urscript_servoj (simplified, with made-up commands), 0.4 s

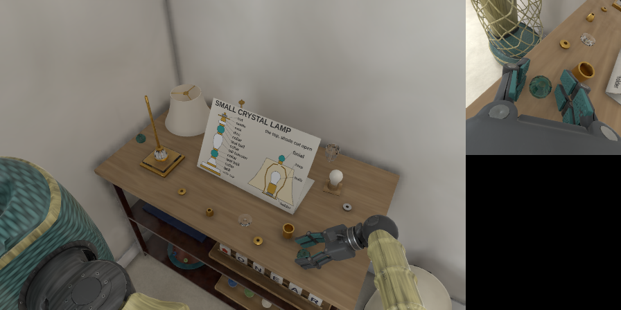R joints 87 82 74 103 136 81 -107, 535 -445 42, -33 69 -65, 91 42 0, 57. Torso joints 558. Base. Camera 30 -544 943, 58 40 -71, 54 -84 -3
servoj([1.5132, 1.4379, 1.2908, 1.7908, 2.3658, 1.4151, -1.8624])
rq_move(125)
set_torso([0.558])
set_base([0.000, 0.000, 0.0000])

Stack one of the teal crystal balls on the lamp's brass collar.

servoj([1.5081, 1.4347, 1.2855, 1.7889, 2.3627, 1.4054, -1.8681])
set_base([0.000, 0.000, 0.0004])
